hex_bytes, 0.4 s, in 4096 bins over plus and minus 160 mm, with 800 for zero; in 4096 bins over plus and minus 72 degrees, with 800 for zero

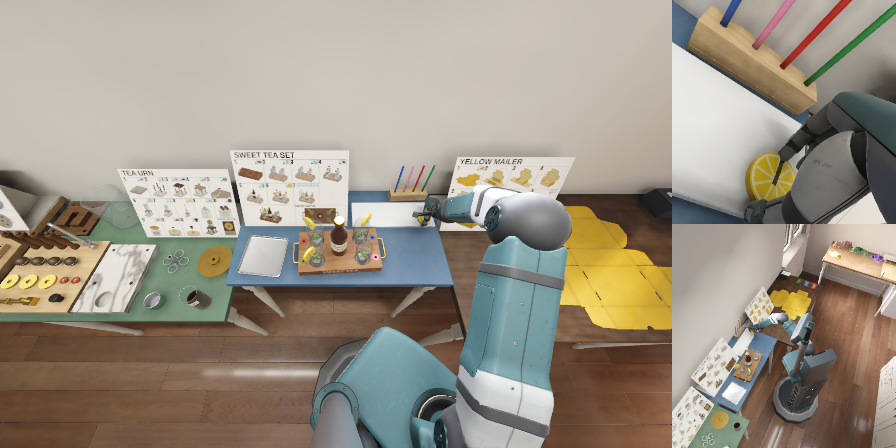R 363 765 520, 0 100 1, 26 -1 96, 32, tips 17 13 125, 14 75 126, 6 45 78. Base. Head 44 57. Camera 792, 0 84 54, 100 0 0

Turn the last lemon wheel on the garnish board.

800800800800800800B697DE8067F580D7F57F4800800800800800800800800
